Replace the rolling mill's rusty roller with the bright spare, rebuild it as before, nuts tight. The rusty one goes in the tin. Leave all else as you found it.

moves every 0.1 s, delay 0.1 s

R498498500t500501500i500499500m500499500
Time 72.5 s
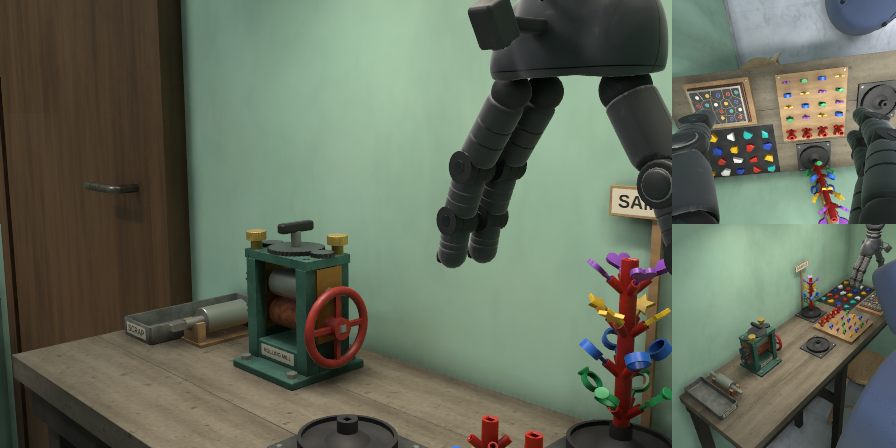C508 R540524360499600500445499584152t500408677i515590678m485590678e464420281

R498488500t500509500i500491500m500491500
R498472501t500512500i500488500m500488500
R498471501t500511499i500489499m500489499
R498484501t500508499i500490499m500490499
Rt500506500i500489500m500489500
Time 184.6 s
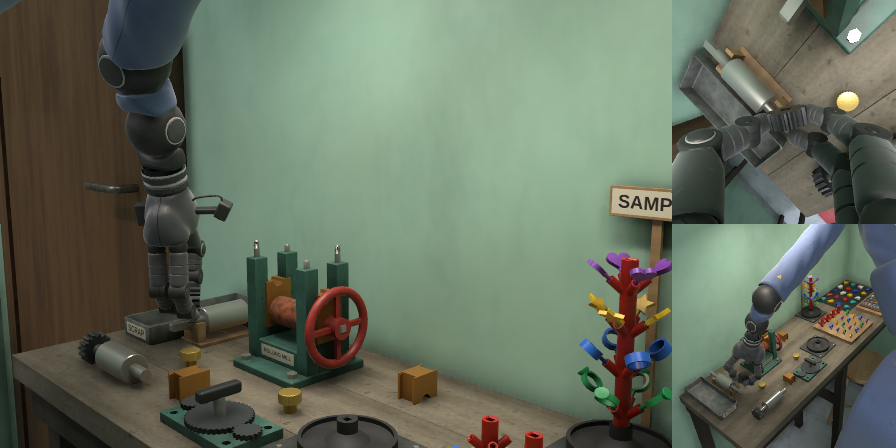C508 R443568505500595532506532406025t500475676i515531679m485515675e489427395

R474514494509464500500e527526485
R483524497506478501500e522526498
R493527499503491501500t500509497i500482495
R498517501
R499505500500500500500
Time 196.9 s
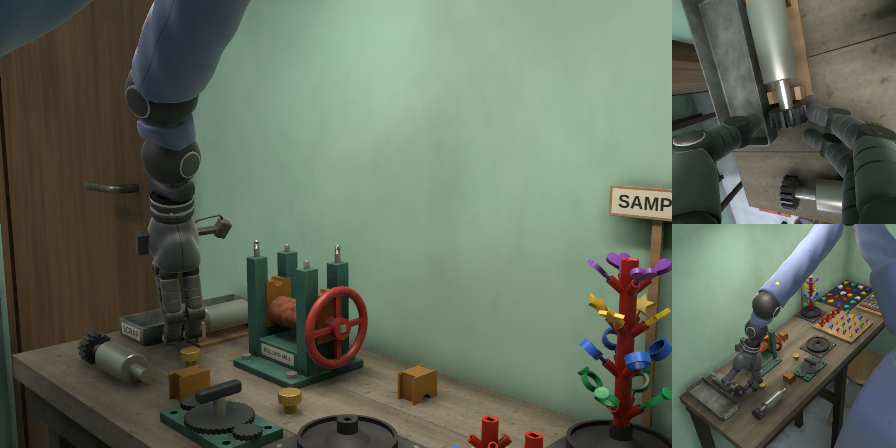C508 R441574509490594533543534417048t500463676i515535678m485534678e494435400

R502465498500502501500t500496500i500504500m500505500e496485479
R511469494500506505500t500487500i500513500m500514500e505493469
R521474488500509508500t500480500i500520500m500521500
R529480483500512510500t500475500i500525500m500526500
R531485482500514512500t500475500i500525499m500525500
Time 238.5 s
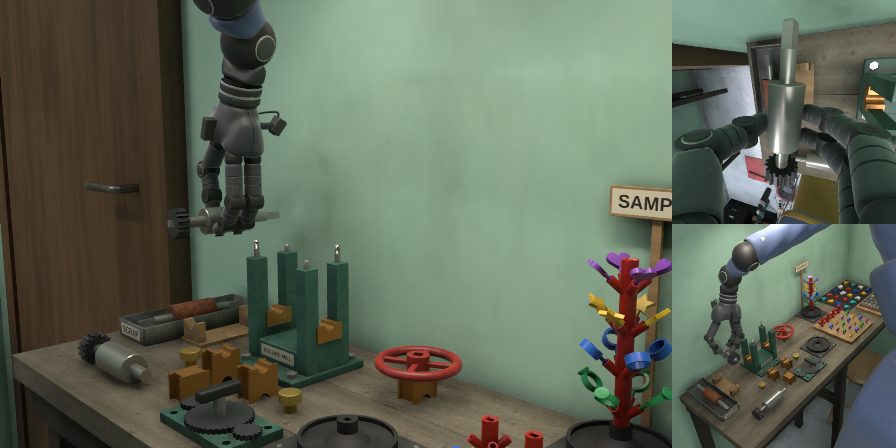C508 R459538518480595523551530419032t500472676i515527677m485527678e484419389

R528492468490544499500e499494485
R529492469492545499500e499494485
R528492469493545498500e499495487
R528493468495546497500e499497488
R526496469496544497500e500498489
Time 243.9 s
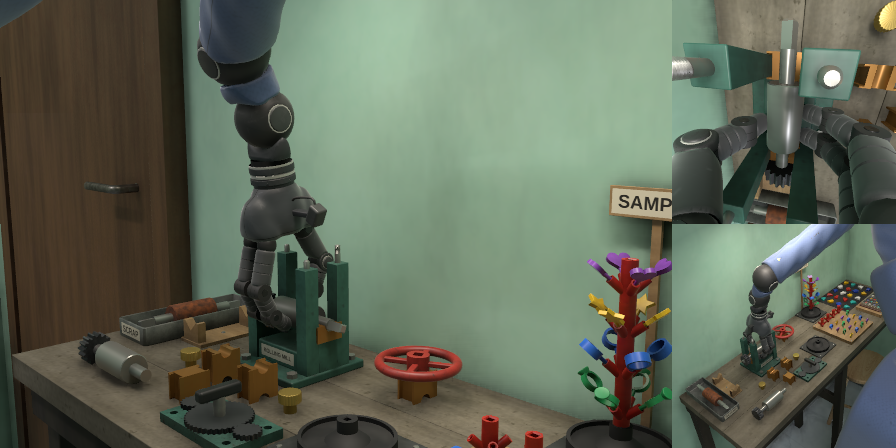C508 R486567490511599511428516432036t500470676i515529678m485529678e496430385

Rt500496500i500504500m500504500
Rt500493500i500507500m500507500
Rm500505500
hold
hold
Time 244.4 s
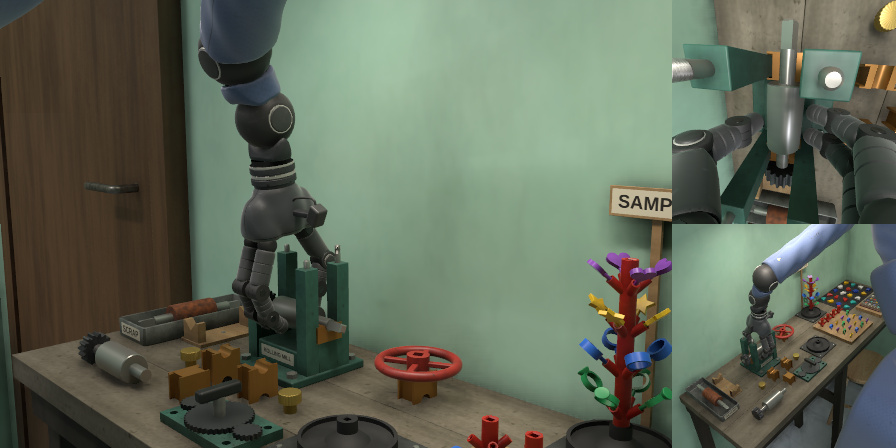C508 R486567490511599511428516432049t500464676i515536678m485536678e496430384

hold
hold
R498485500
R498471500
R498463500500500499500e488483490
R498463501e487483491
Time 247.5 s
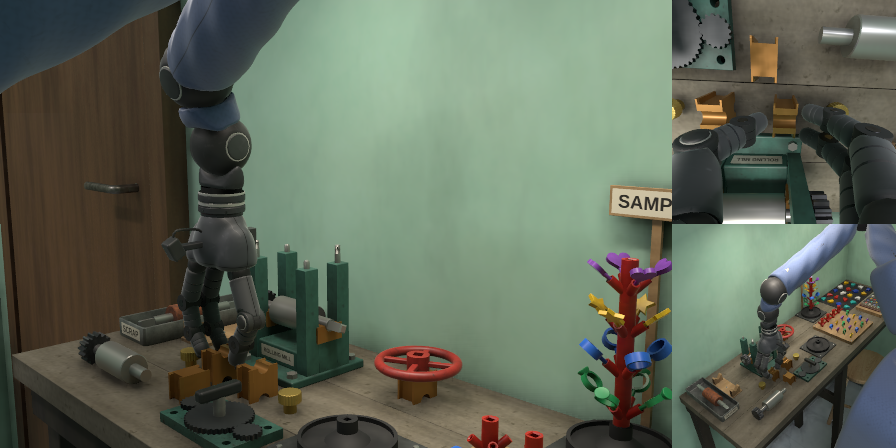C508 R464577477498600502431497573038t500469677i515530678m485530678e507445384

hold
Rt500505500i500496500m500495500
Ri500490500m500494500
Rt500506500i500495500
Rt500506500i500495500m500494500
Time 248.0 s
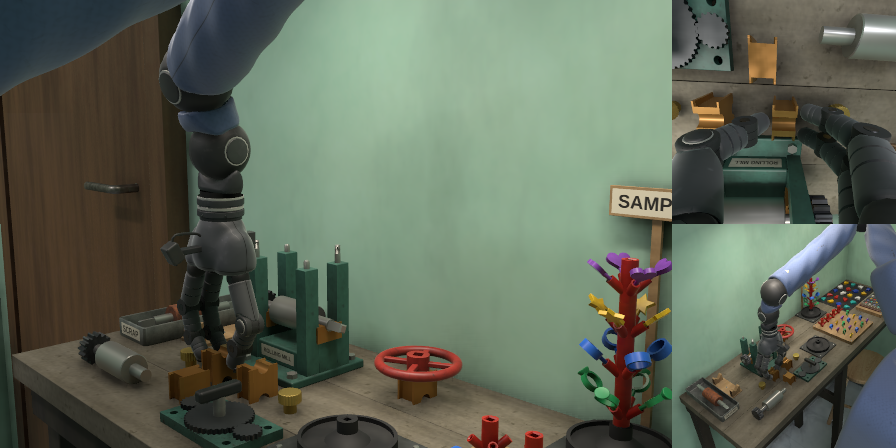C508 R464578477498600502431497573031t500473677i515526678m485526678e507446384

Rt500503499m500498499
Rt500511496i500491497m500492497
Rt500519492i500484495m500486495
Rt500521491i500483493m500484494
Ri500483494m500484495
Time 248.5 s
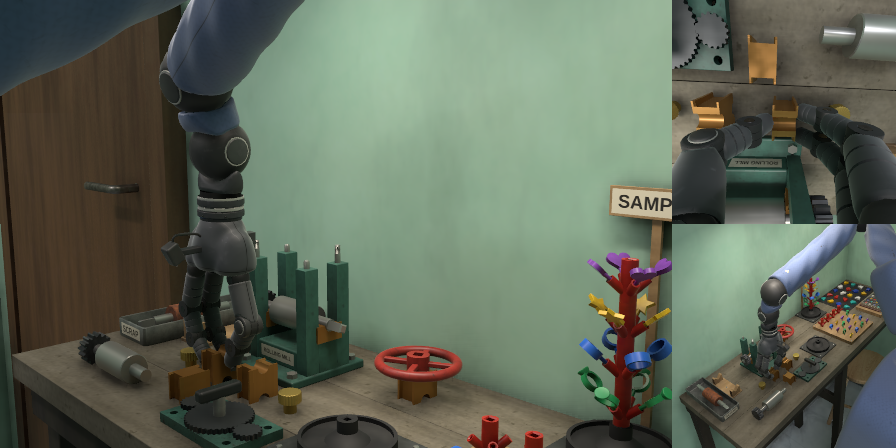C508 R464578477498600502431497573021t500477676i515521678m485522677e507446384

hold
Rm500485495
Ri500484494
hold
R499491500t500519493i500485495m500486495
R499478500
R499468500t500518493
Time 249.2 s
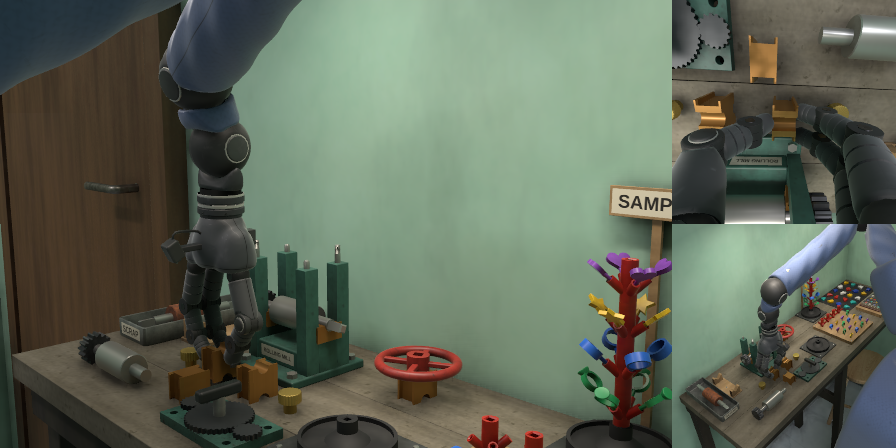C508 R464574477498600502431497573021t500478676i515521678m485521678e506444383

R498464500e490481489
R498464500e489481490
R499465501e490483490
R499466501e491485490
R499466500t500517493i500486495m500487496e491485490
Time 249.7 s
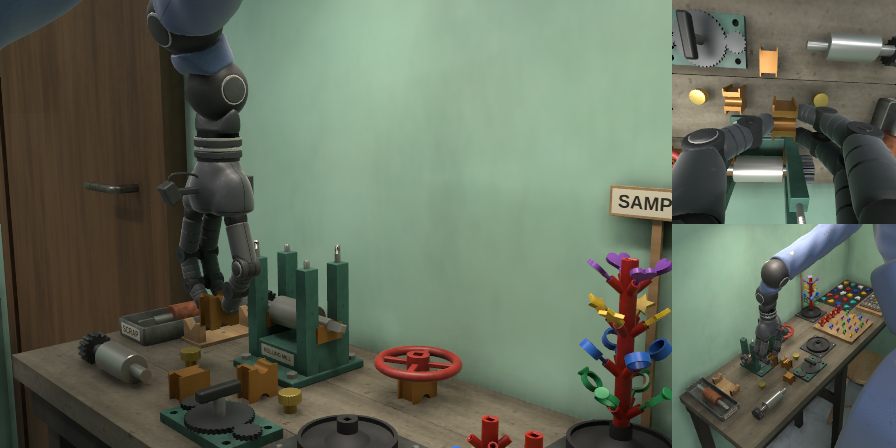C508 R464558477498600502432497573021t500478676i515521678m485521678e502435378

R499466500e490485490
R498466500e490485491
R500465503e489486493
R504464508499500501500e488486498
R513468519498499502500t500516494
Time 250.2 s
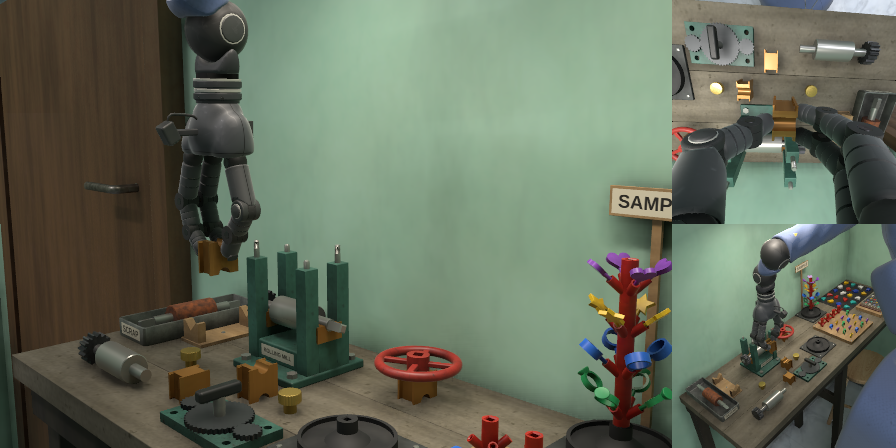C508 R465540478498600502432497573021t500478676i515521678m485521678e496427372

R524477533496499503500
R531488542495500505500e491501543
R531495544495500505500e490504547
R524504533497500503500e494508539
R511517516499500501500e503512522
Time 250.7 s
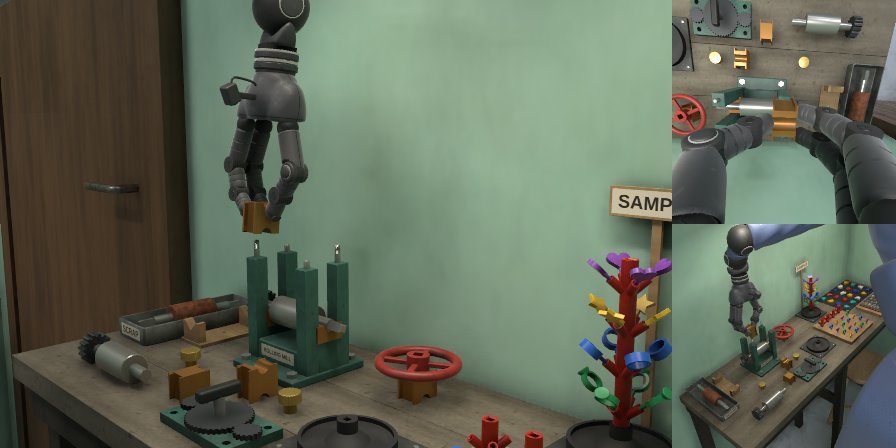C508 R479533498489599494431497573021t500478676i515521678m485521678e489425392

R502519503
R499510499
hold
hold
hold
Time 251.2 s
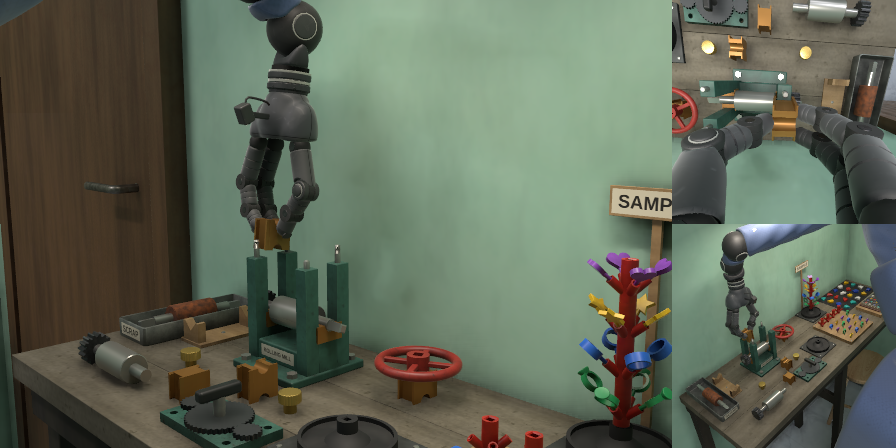C508 R480538499489599494431496573021t500478676i515521678m485521678e491428393

hold
hold
R499500500
R499502500500501501500
R499503500
R500503501
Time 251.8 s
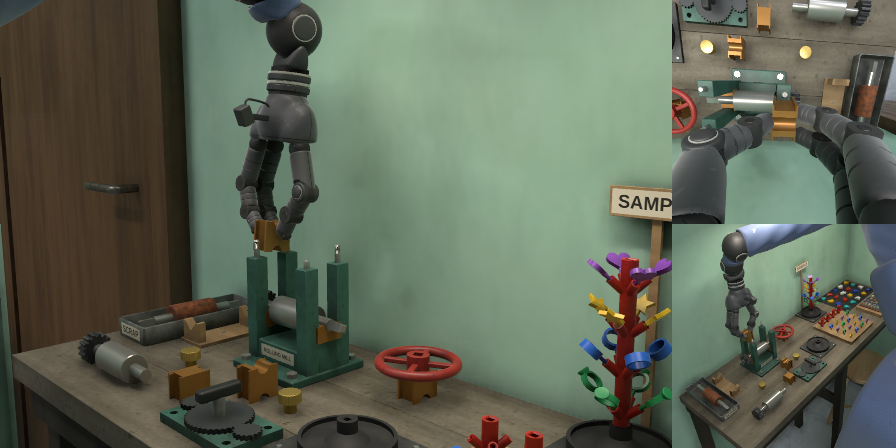C508 R480539499488599494432496573021t500478676i515521678m485521678e492429393

R500501502
R501500502
R499501501501500498500
R497502499503500496500
R497502498504500495500
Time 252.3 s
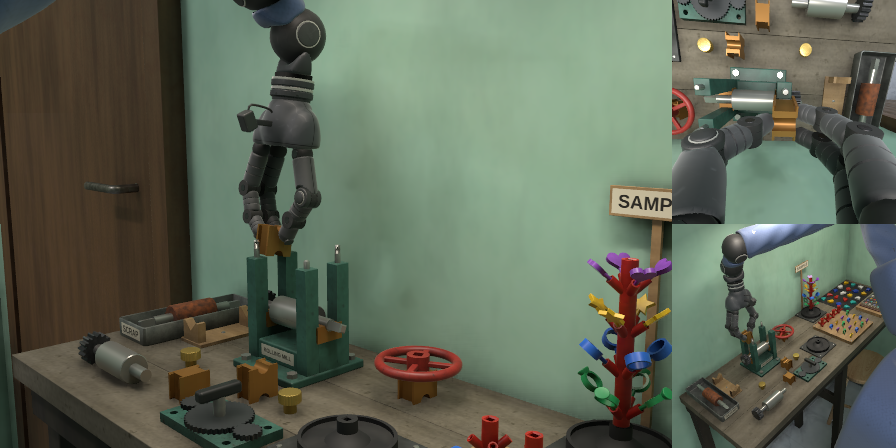C508 R480541499490599496432496573021t500478676i515521678m485521678e493430392

R497501498504500496500
R497502499504500496500
R497502499503500497500
R497500499502500498500
R498499500
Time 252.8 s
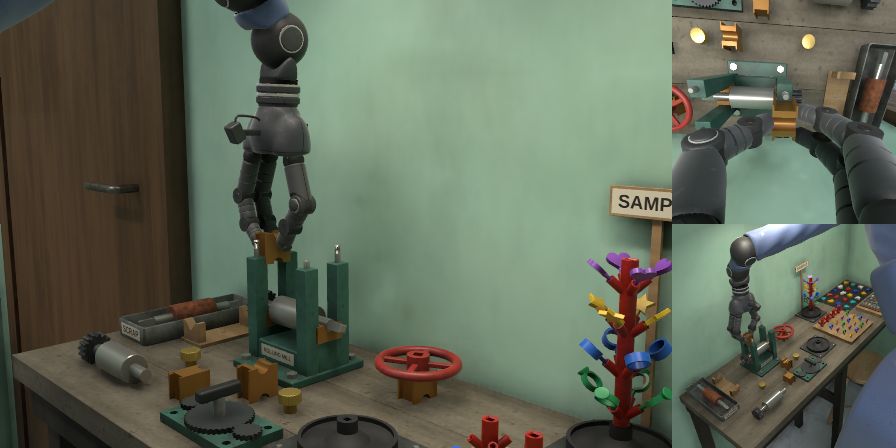C508 R480543499496600502431496573021t500478676i515521678m485521678e495430388

hold
hold
R499507500
R499517500
R499522500e508512505
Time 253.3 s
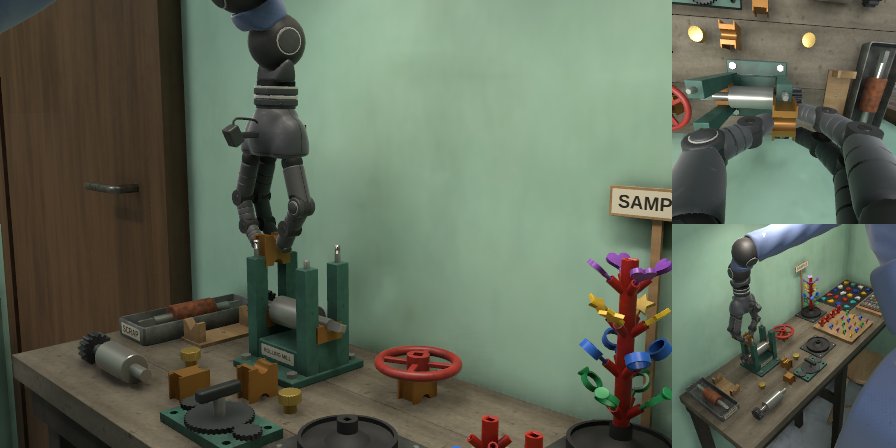C508 R480544499497600503431496573021t500478676i515521678m485521678e495431388

R499521500e507511505
R499520500e507512505
R499520500e508513505
R499515500e506511504
R499509500e504508503
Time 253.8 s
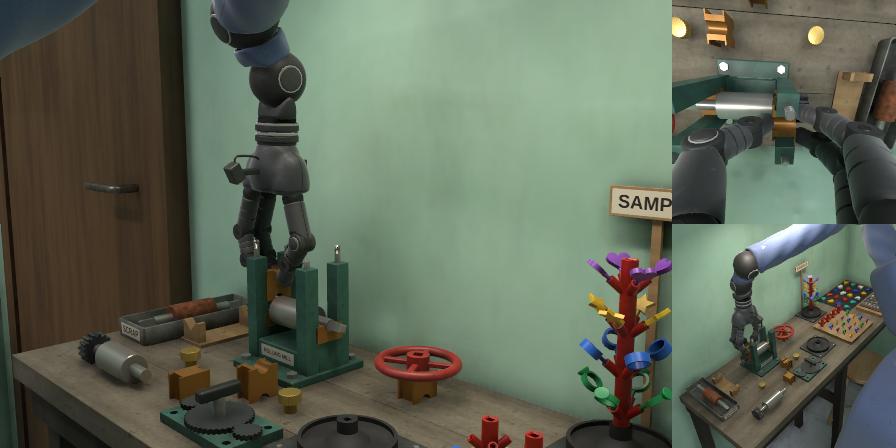C508 R480557498497600502431496573021t500478676i515521678m485521678e499437391

R499504500e503505502
Rt500515495m500488496e502503501
hold
hold
R499498500
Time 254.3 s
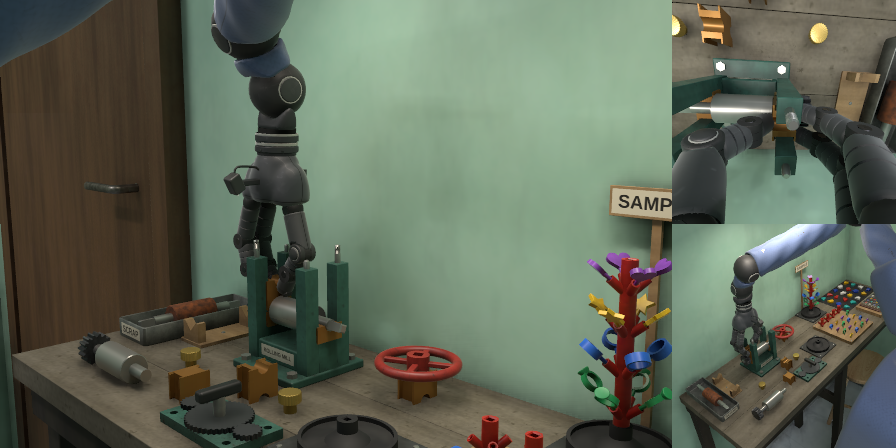C508 R480559498497600502431496573021t500478676i515521678m485522678e500438392

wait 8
Rt500510496i500490496m500492497
Rt500502499i500498499m500498499
Rt500499500i500501500m500501500
Rt500498500i500502500m500502500
Rt500496500i500503500m500503500
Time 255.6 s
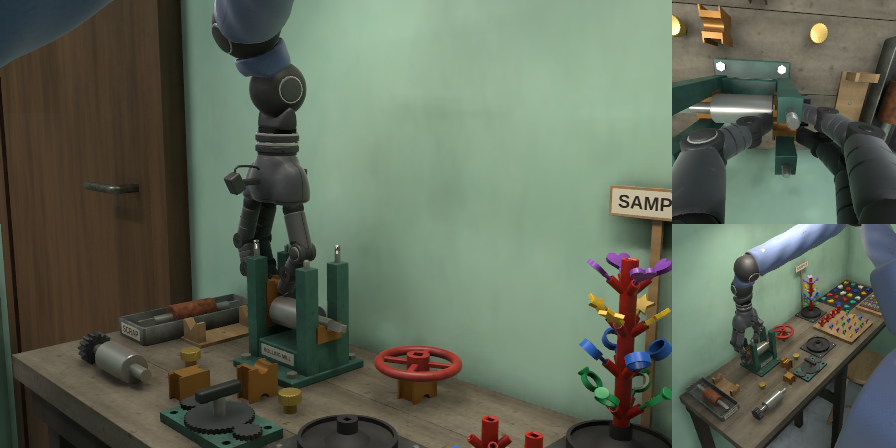C508 R480559498497600503431496573024t500476676i515523678m485524678e500438391

Rt500494500i500505500m500505500
Rt500494500i500505500m500505500
Ri500504500
hold
hold
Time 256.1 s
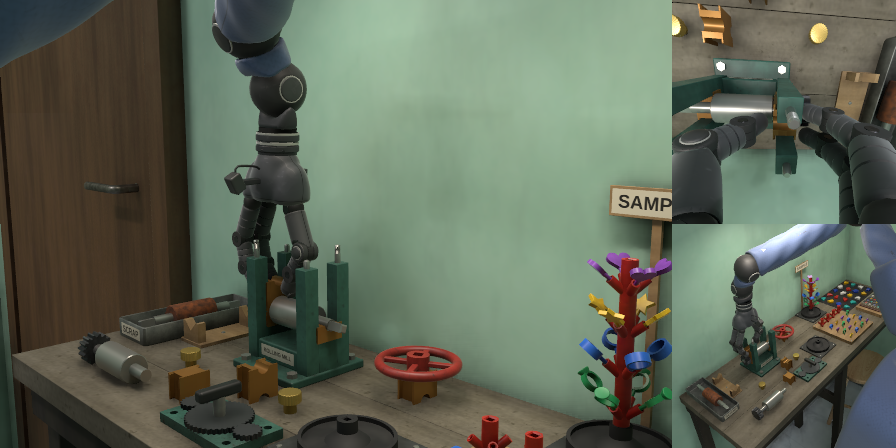C508 R480559498497600503431496573037t500469676i515529678m485529678e500438391

hold
hold
R498486500
R498472501
R498464501
R499463500e488482494
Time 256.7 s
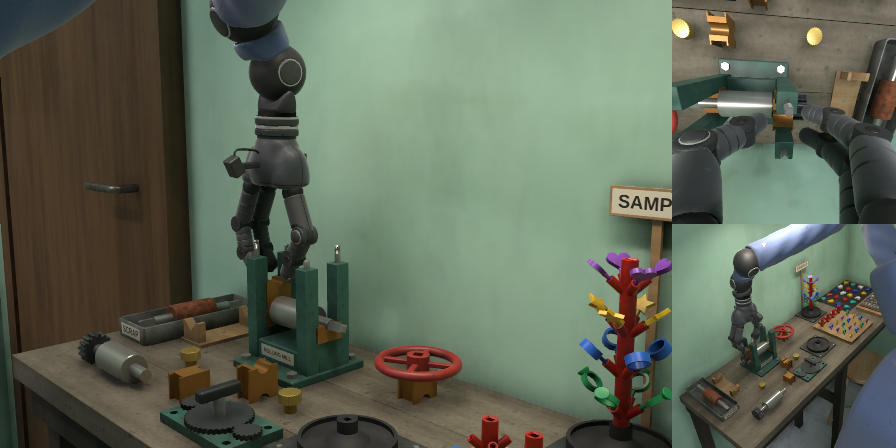C508 R480551499497600503431496573037t500469676i515530678m485529678e498436390

R499463500
R498464498
R498473486
R497485472
R495505458e508500465
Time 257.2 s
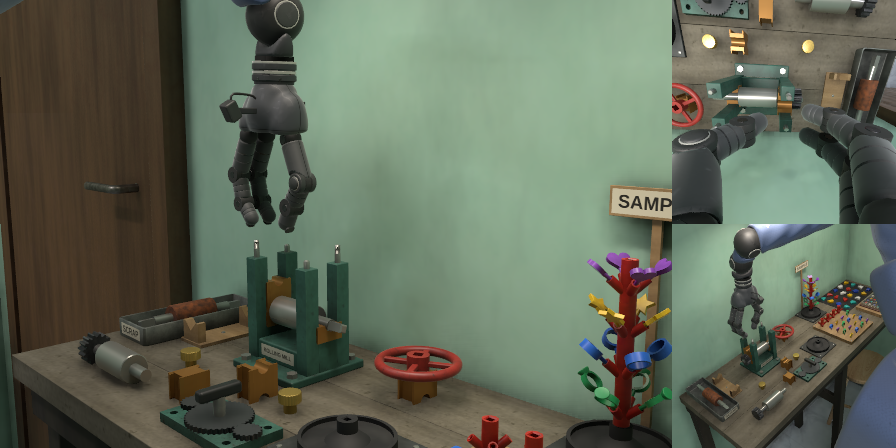C508 R480535494497600503432496573038t500469676i515530678m485530678e493427384

R495522450499500499500
R494530448
R494532450
R495534460499500500500e515517472
R496535473
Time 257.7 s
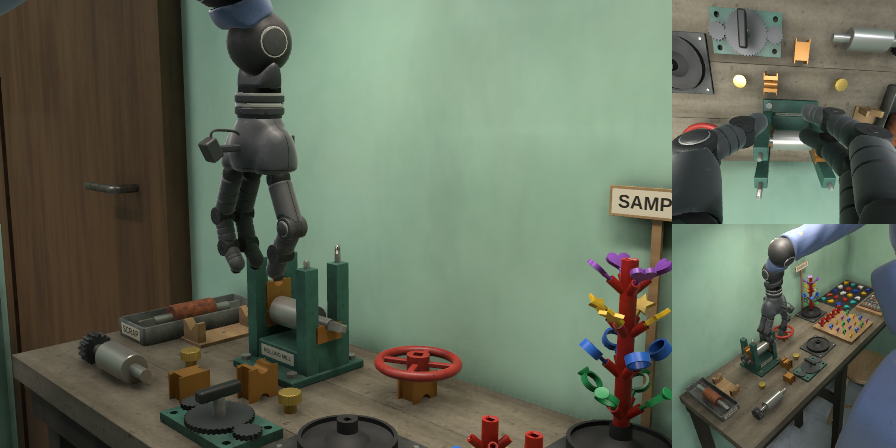C508 R478548468498600503431496573038t500469676i515530678m485530678e501431363

R497534486
R498532496
R499530500e510516509
R499528500
R498516500
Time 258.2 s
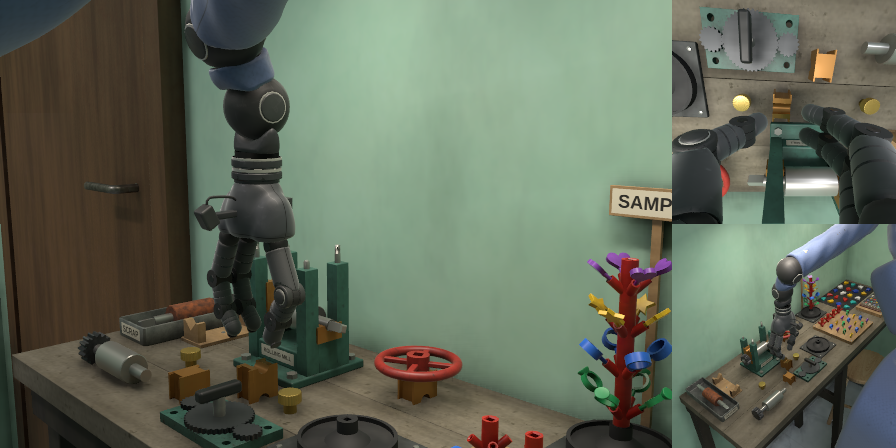C508 R478568462498600502431497573038t500469676i515530678m485530678e508441362

hold
R499498500
hold
R499501501
R500511501
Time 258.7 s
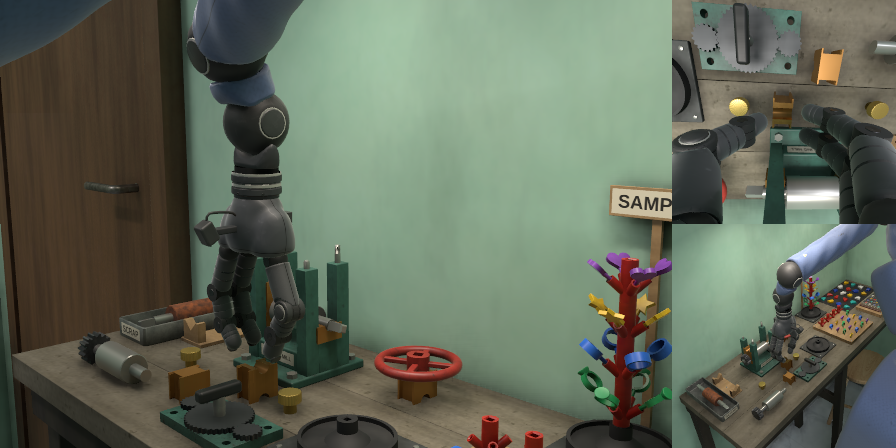C508 R478569462498600502431497573038t500469676i515530678m485530678e508442363

R501521500500500499500
R500521500
R499514500e504508504
R498506500
hold
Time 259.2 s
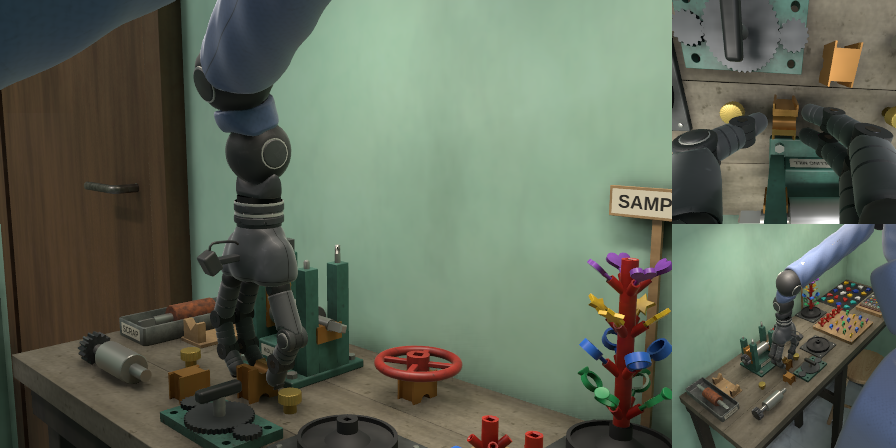C508 R478578462498600502431498573038t500469676i515530678m485530678e511447366

hold
Rt500503500i500495500m500495500
Rt500510500
R499499500t500506500i500495500m500495500
Rt500504500i500495500m500495500
Rt500499500i500495500m500495500
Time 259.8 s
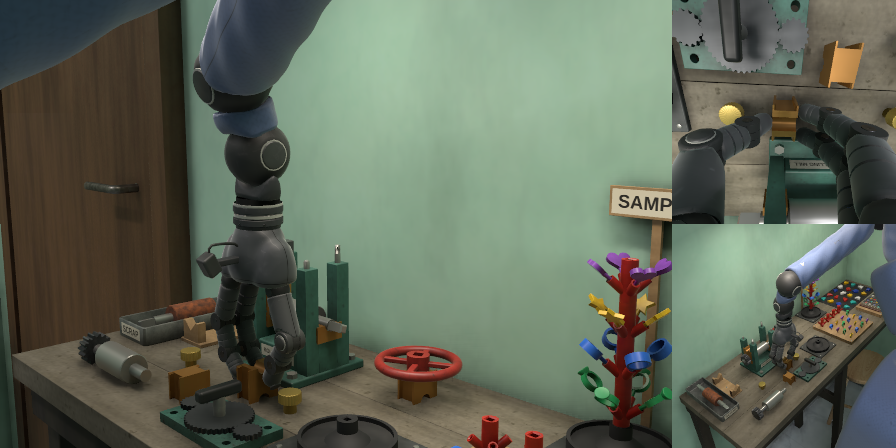C508 R478578462499600502431498573027t500476676i515525678m485525678e511447366

Rt500506498i500496498m500496498
Rt500516494i500490496m500490496
Rt500524490i500484494m500484494
Rt500523490i500484494m500483494
Rt500523490i500482493m500482493
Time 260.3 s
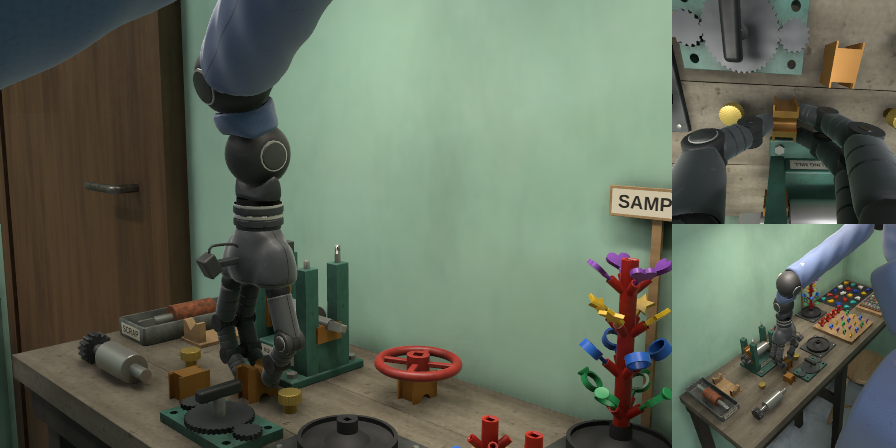C508 R478578462499600502431498573020t500479676i515522677m485522677e511447366

Rt500522491i500482494
hold
Ri500483494m500483494
R499496500
R499484500
R499471501t500521491
R498464501e490482490
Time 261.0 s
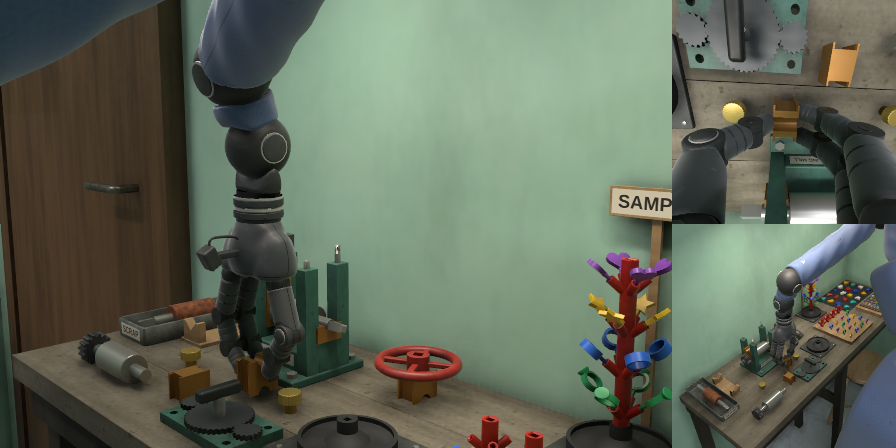C508 R478574462499600502431497573020t500479676i515522678m485522677e510446365

R498463500e489481490
R499463500e490483489
R499464500e490485490
R499465500t500520492i500484494m500484494e489485491
R499465501e489485492
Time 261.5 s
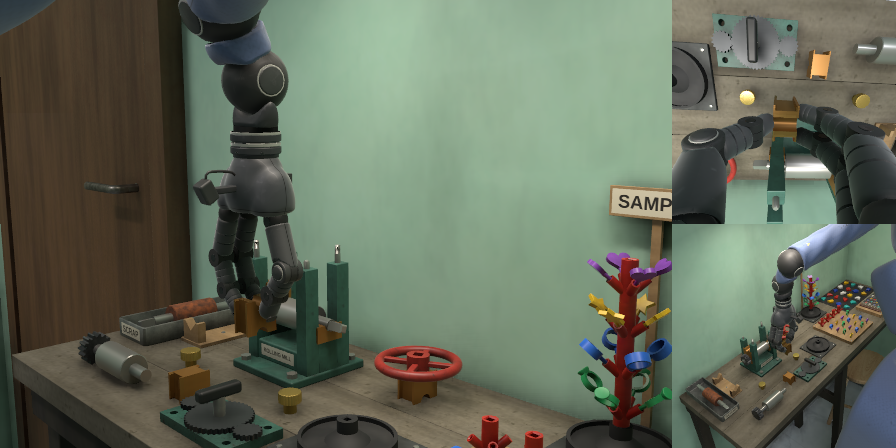C508 R478555462499600502431498573020t500479676i515522678m485522677e505436359

R503463505499500501500e489485495
R510462509e489486501
R522466520497500502500e490488515
R534472530496499504500e491491531
R540479535495499505500e492495542
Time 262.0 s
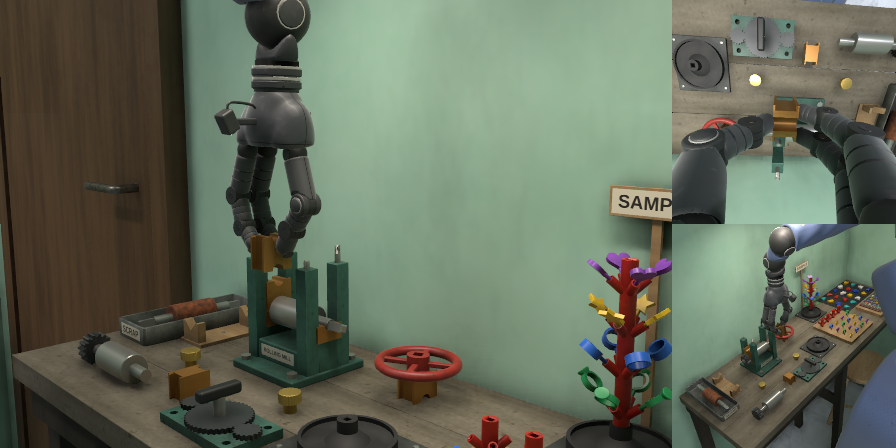C508 R485537468496600499431497573021t500479676i515522678m485522677e498427359

R538486532495500504500e492498543
R524502521497500502500e499505531
R509517509e507511515
R501515501e507509505
R499505499e503505502
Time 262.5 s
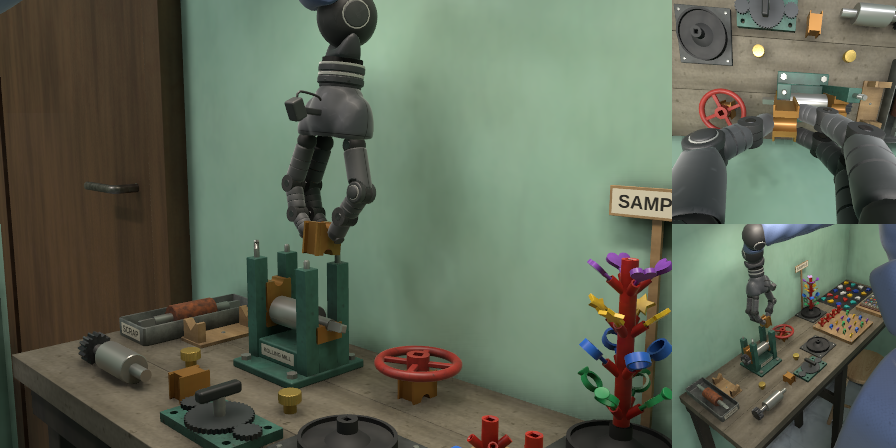C508 R499538480489599493431498572021t500479676i515522678m485522677e496428375

Re501502501
hold
hold
hold
R498500500500500501500
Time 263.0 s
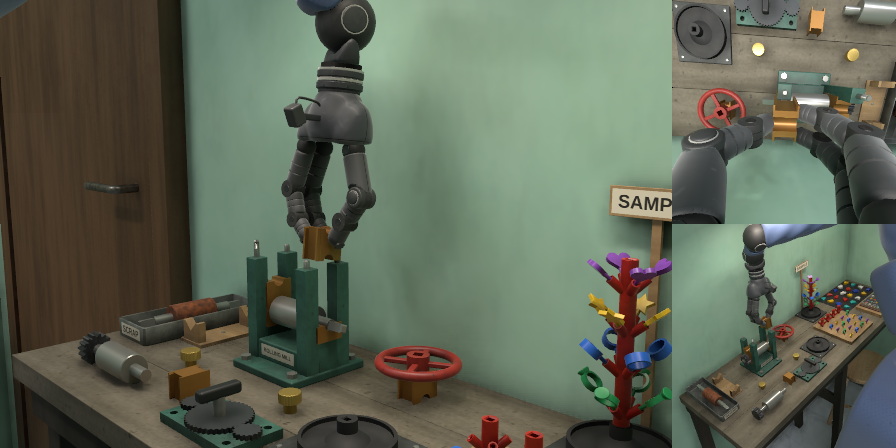C508 R499538480490599494431498572021t500479676i515522678m485522677e497429376

R498501500500500502500
R499502500
R499503500500501501500
R499503501
R501501502500500500500
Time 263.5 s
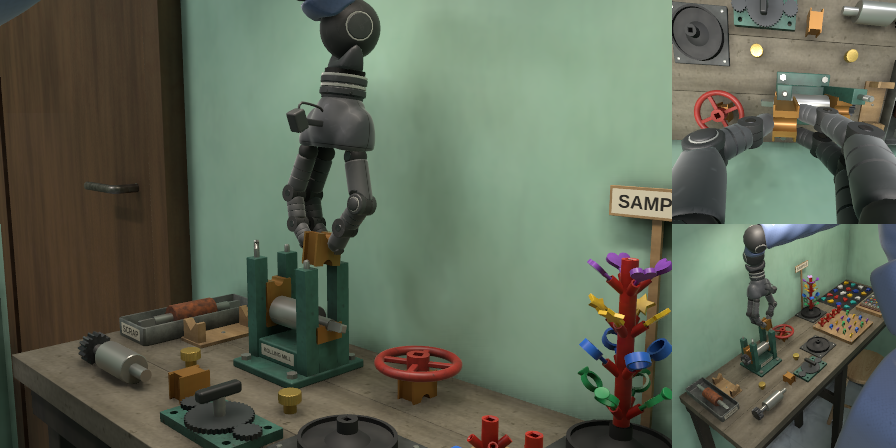C508 R498540480488599494432496573021t500479676i515522678m485522677e498430376

R501500502501500499500
R498501501502500497500
R497502499504500496500
R497502498504500495500
R497502498504500495500
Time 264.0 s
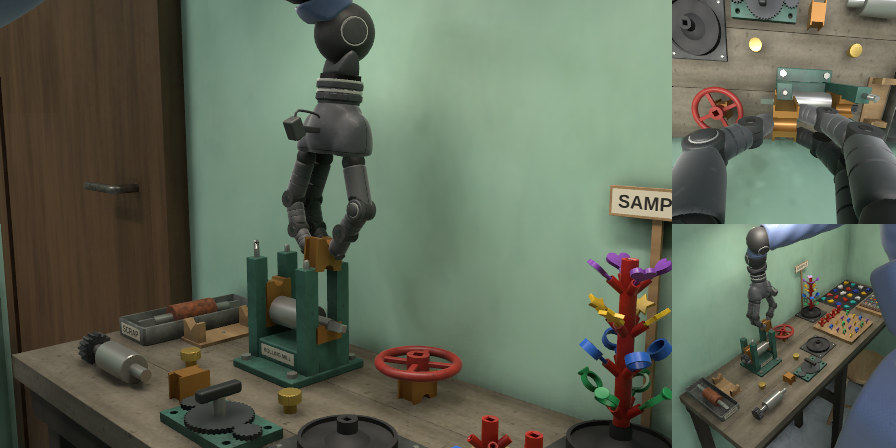C508 R499542480492600498431496573021t500479676i515522677m485522677e499431373

R496502499504500496500
R496501499503500498500
hold
hold
R498498501
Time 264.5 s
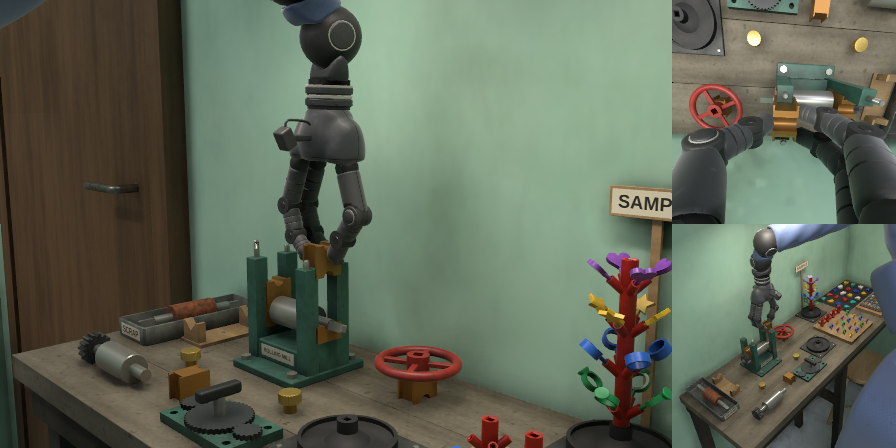C508 R498544479496600502431496572021t500478676i515522678m485522677e501432369

hold
R499503500e501501502
R499512500
R498518501
R498521500
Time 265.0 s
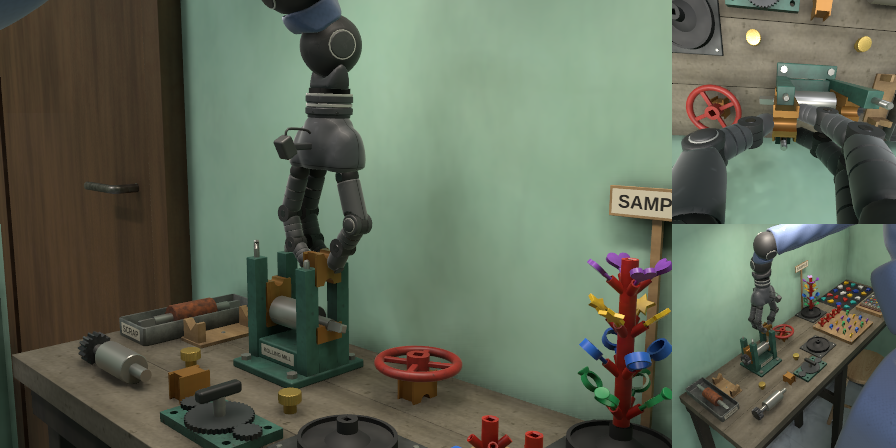C508 R498547479496600502431496572021t500479676i515522678m485522677e501433369

R498520500
R498520500
R498517501e506509504
R498512500
R498506500
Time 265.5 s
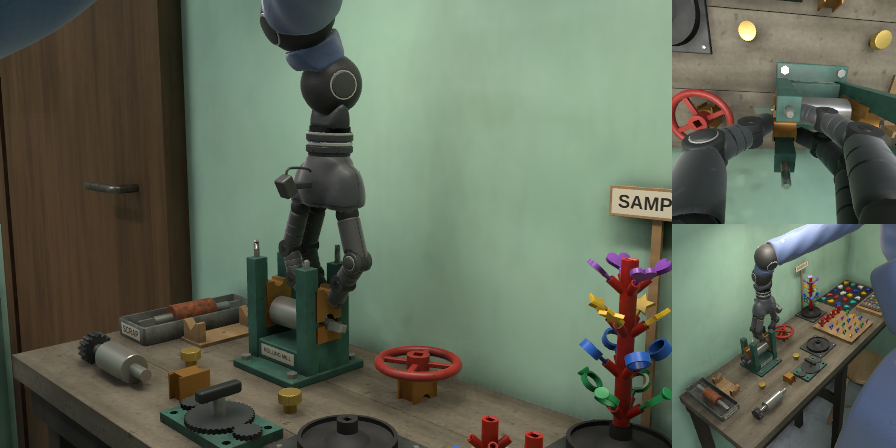C508 R498559479496600502431496572021t500478676i515522678m485522677e505439372

hold
R499500500
hold
hold
R499498500
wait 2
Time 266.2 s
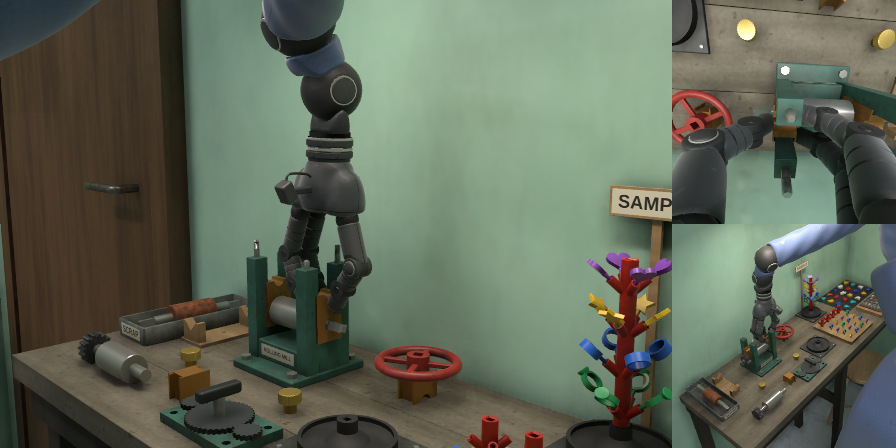C508 R498560479496600502431496572020t500479676i515522677m485522677e506439372

hold
hold
hold
hold
hold
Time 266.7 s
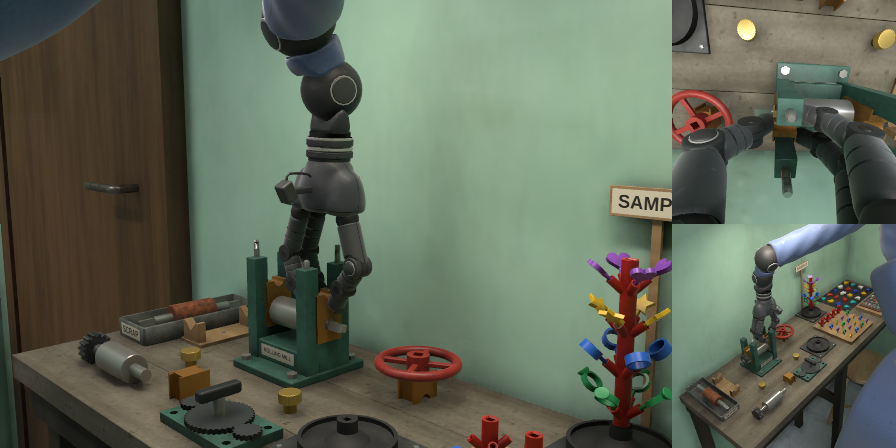C508 R498560479496600502431496572020t500478676i515522677m485522677e506439371

Rt500515494i500489496m500489496
Rt500504499i500497499m500497499
Rt500499500i500501500m500501500
Rt500498500i500502500m500502500
Rt500497500i500503500m500503500
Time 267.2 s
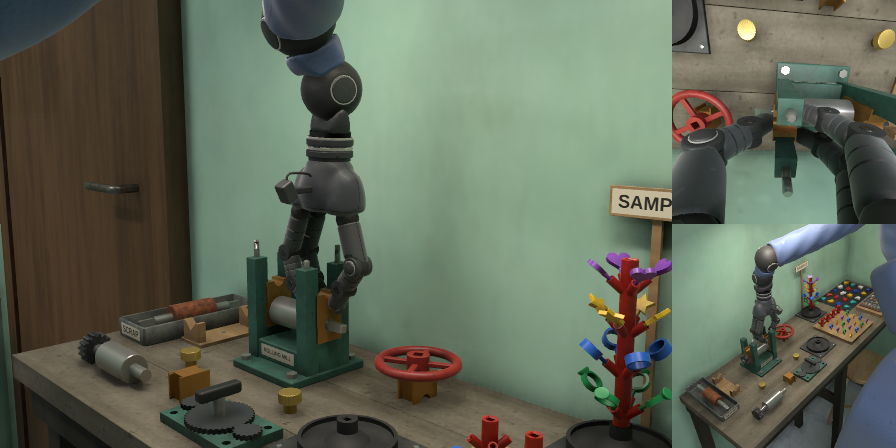C508 R498559479496600502431496572024t500477676i515524678m485524678e506439371

Rt500495500i500504500m500504500
Rt500494500i500505500m500505500
hold
Rt500497500
hold
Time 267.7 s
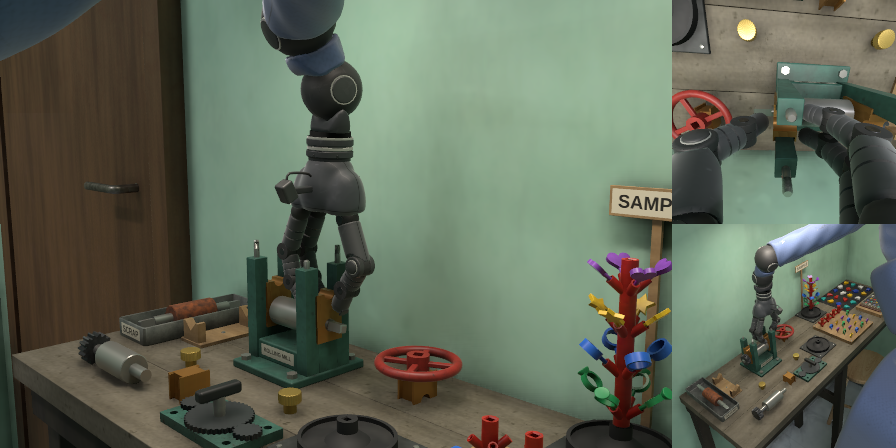C508 R498559479496600502431496572037t500470676i515529678m485529678e506439371

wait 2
R498485500
R498471501
R498464501500500499500
R498464501e488483497
R499464501e487482497
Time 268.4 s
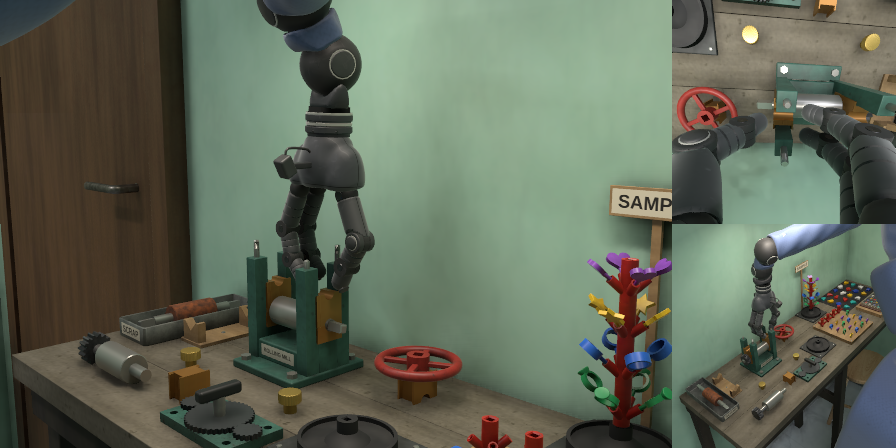C508 R498550479497600502431496572037t500469676i515530678m485530678e503435370

R500465500500498500500e488484496
R502470498502488499500e491487489
R504477496505478497500e494490482
R506488494506472496500e498495478
R506498494506469495500t500495500i500505500m500505500e501500477
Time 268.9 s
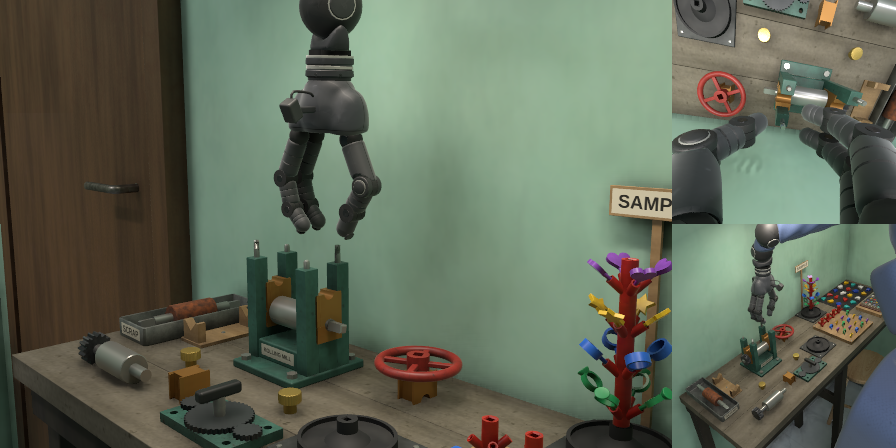C508 R499534479498600506420495560038t500469676i515530678m485530678e497426364

R506505494506470494500t500486500i500513500m500513500e503503479
R506506495506472493500t500479500i500521500m500521500e504504479
R504506495506473493500t500475500i500525500m500525500e504504480
R504507495505473493500t500474500i500527500m500527500e504505480
R505507494505473493500t500479500i500522500m500522500e504506481
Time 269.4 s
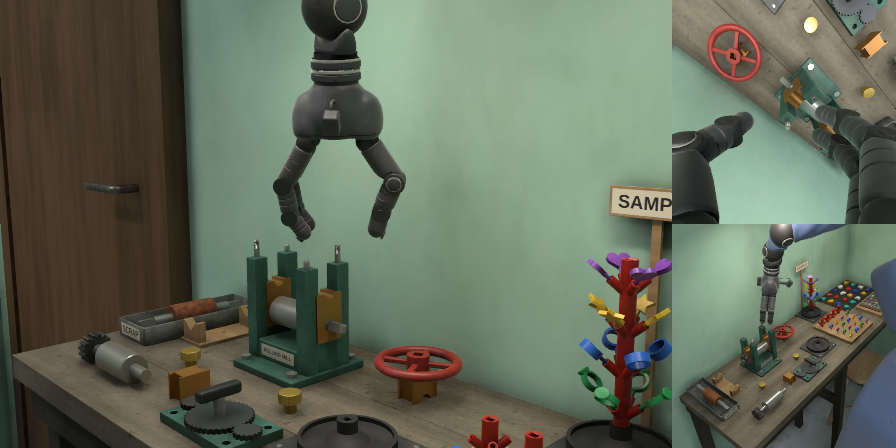C508 R503536476502599517400501508078t500449676i515549678m485549678e498426353

R505507495505473492500t500487500e504507481
R506507495505473491500e503507481
R505506495504473490500
R505506495504474490500
R505507495504474490500
